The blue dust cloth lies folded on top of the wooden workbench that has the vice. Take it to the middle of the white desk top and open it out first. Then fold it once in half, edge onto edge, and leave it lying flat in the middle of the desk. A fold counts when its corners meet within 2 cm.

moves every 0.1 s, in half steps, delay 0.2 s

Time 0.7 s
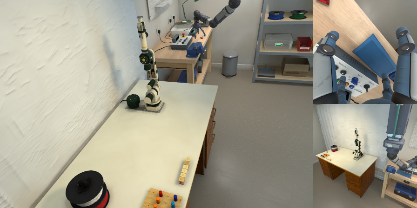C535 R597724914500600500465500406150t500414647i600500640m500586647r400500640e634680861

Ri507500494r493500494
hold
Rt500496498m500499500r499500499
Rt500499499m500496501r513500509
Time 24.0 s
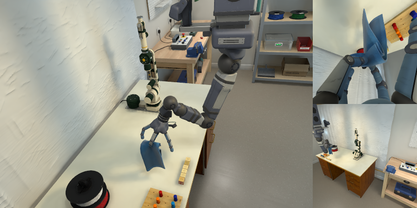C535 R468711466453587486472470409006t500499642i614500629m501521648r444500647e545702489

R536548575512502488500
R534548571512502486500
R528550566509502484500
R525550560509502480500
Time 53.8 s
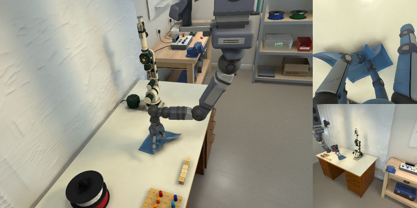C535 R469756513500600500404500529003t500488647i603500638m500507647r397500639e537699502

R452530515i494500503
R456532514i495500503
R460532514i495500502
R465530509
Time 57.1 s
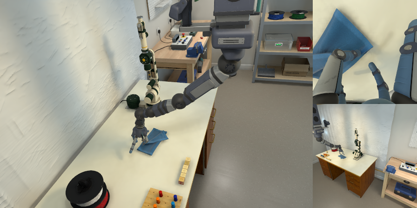C535 R438764521484599503413484547035t500475647i613500631m500525646r387500631e510679508

R584490535494518479500
R597502539495520487500
R599502541499522494500
R601502538500522498500
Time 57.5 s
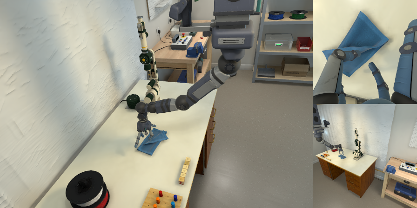C535 R452758527498600500418498557035t500475647i613500631m500525646r387500631e516684511

R599502539500522498500
R590502534500520498500
R576502529500516498500
R557502524500512498500
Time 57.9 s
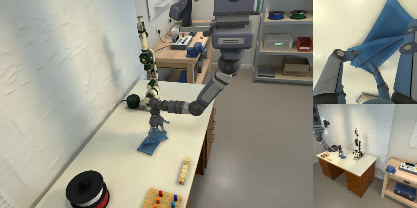C535 R473758535500600500428500570035t500475647i613500631m500525646r387500631e534696511

R540500517500508500500
R520500509500504500500
hold
hold
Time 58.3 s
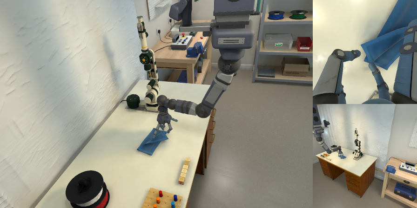C535 R485759540499600500434500575035t500475647i613500631m500525646r387500631e544701511

hold
R499518492503502504500
R495538487503502508500
R497548482503502508500
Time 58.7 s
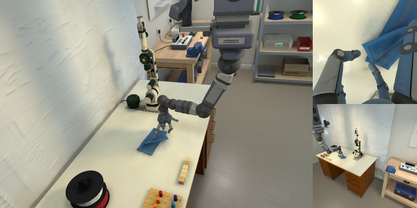C535 R485759540499600500434500575035t500475647i613500631m500525646r387500631e545701511

R495544485503502508500
R496534489503502506500
R499526494
R500520498500500502500
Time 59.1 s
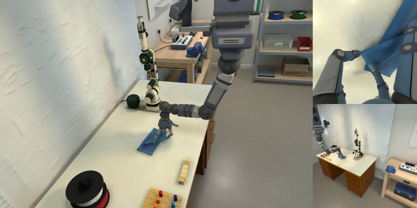C535 R484769536494600502436494577035t500475647i613500631m500525646r387500631e548703508

R500518498
R500512500
hold
hold
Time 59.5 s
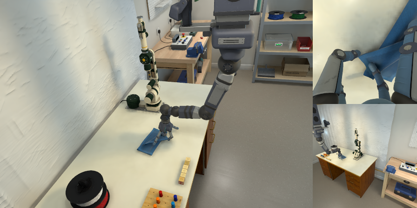C535 R483773536493600503436494576035t500475647i613500631m500525646r387500631e549703508

R500502500500500500500t500502500i502500498m500500501r498500498
R498502502t500505500m500496501
R497502505500500502500t500505500
R497502505t500505500m500496501r498500498
R499502504500500502500t500505500m500496501
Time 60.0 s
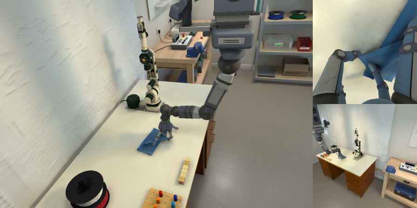C535 R483773536493600503436493577031t500477647i612500631m500523646r387500631e549703508

R497502505503500504500t500505500m500496500
R497502505500500500500t500505500m500496500
R494500503497500494500t500505500m500496501
R493498507493500485500t500505500m500496501
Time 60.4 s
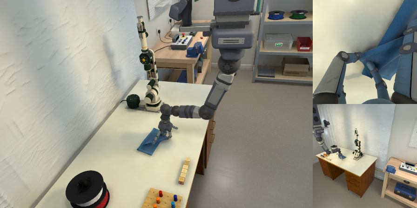C535 R482773538490599504436491577017t500483647i612500631m500517646r388500631e549703508

R493498507489500474500t500505500m500496501
R491498508486500466500t500506499m500495500
R491498506486500468500t500506499m500496500
R496498503t500507499m500495500
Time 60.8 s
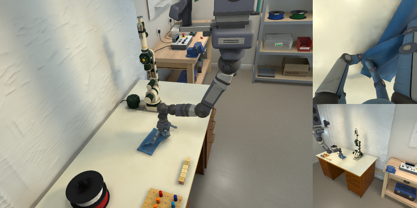C535 R481772539504600498436504577005t500489647i612500631m500510646r388500631e536697514

R500498502t500502499m500495500
R504498499501500506500t500506497i502500498m500494497r498500498
R502492500504500511500t500511494i499500500m500488493r501500500
R502488500506500513500t500514493i496500503m500485491r504500503
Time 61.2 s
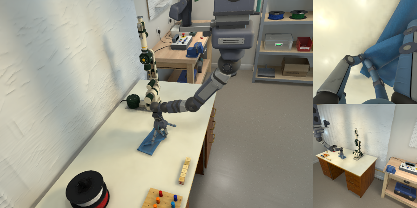C535 R480772539515599493437515576003t500490649i612500631m500509648r388500631e530693517

R498482502506500513500i494500504r506500504
R497478505506500513500i495500503r505500503
R497476505505500513500i498500502r502500502
R498484502
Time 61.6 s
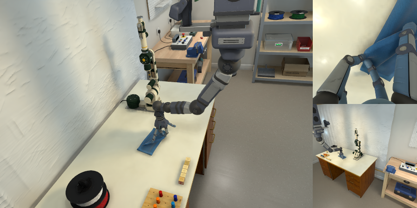C535 R480769540506600497436506577001t500491648i605500637m500509647r395500637e537697514

Ri501500499r499500499
hold
Ri498500501r502500501
Ri496500502r504500502
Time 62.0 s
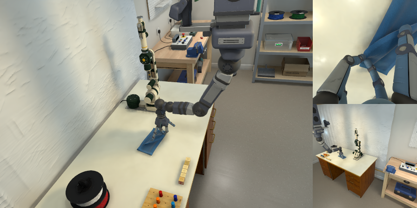C535 R480766540500600499436500577001t500492648i601500640m500509648r399500640e540699512

R496498503i495500503r505500503
R488490514i495500503r505500503
R477482529i496500502r504500502
R467480539r502500501
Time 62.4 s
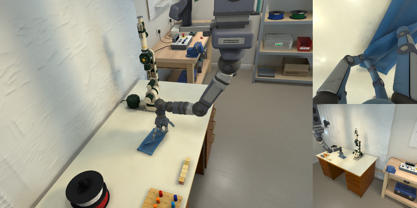C535 R479765541500600499436501577001t500492648i597500642m500509648r403500642e540699512

R462484546r501500500
R460496548i498500501r502500501
R460510546i498500501
R465522539i498500501r503500501
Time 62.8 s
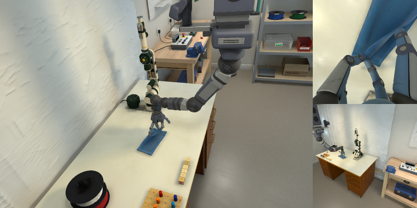C535 R472762550500600499436501577001t500492648i594500644m500509648r406500644e532694518

R473526531500500502500r502500500
R482528522503500504500i499500500r501500500
R487524519503500504500i499500500r501500500
R492514510i499500500
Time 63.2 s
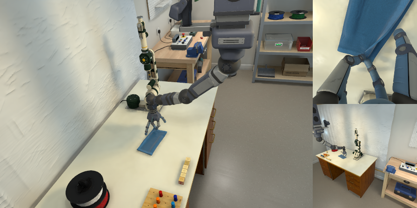C535 R465767557500600500436500577001t500492648i592500645m500509648r410500645e522683526

Ri499500500
hold
hold
hold
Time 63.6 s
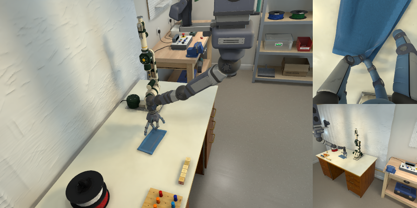C535 R464769559499600501436499577001t500492648i590500645m500509648r411500645e517678529

R500500502503500504500m500485492
Rt500501497i506500497m500497496r493500497
R500502502500500502500t500480500i517500491m500520500r486500493
R493500505500500502500t500465499i520500488m500528499r482500489
R492500510503500506500i515500490m500534501
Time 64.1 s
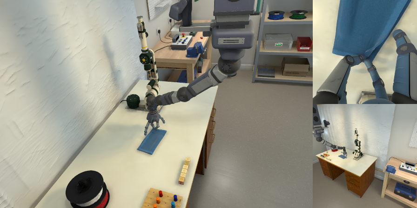C535 R464769559497600502436497577003t500490647i593500643m500509647r407500643e519680528

R488498514505500507500t500481499i510500492m500523500r488500491
R482498524506500511500i506500495
R473494529506500513500r494500496
R479484528506500509500
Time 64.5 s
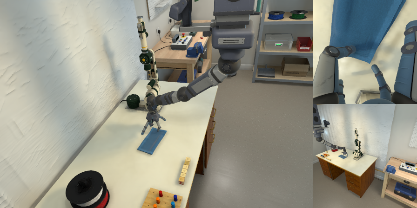C535 R462769561494600504436493577068t500457647i611500632m500540647r391500633e519680528

R482470522
R489452508497500494500
R496438489491500485500
R502440457490498481500
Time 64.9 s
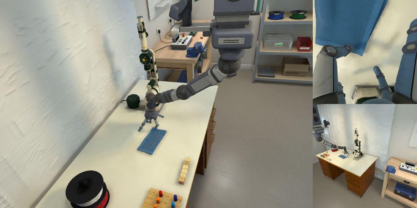C535 R457765567487599507437486576075t500454647i614500629m500545647r386500630e518678530

R505450430491498483500
R510462409494496489500
R510466402
R514470398500496498500
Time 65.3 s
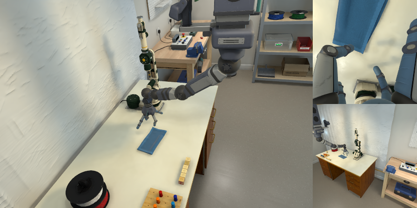C535 R457753559498600501435498576075t500454647i614500629m500545647r387500630e516678527

R512468400
R510468401498496500500
R510468402
R510472411498496498500
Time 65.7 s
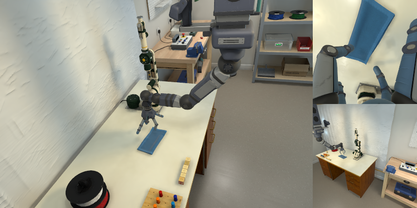C535 R459746538500600501433499574075t500454647i614500629m500545647r387500630e523688515

R508476423
R506480442501498504500
R505486458501498508500
R504494479
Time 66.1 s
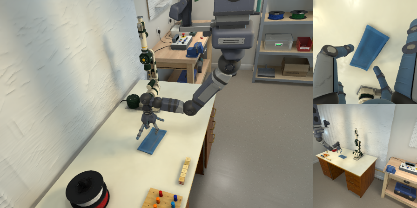C535 R461739517499600500431499573075t500454647i614500629m500545647r387500630e526693505

R501498494
hold
hold
hold
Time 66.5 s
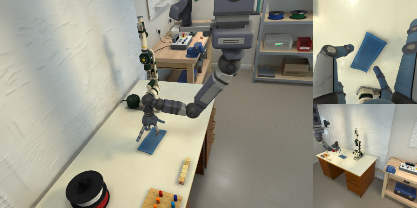C535 R462737513496600501431497572075t500454647i614500629m500545647r387500630e528694504

hold
hold
hold
hold
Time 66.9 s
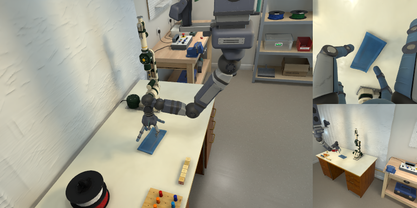C535 R462737513496600501431497572075t500454647i614500629m500545647r387500630e528694504

hold
hold
hold
hold
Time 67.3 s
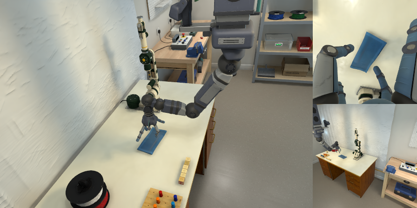C535 R462737513496600501431497572075t500454647i614500629m500545647r387500630e528694504

done
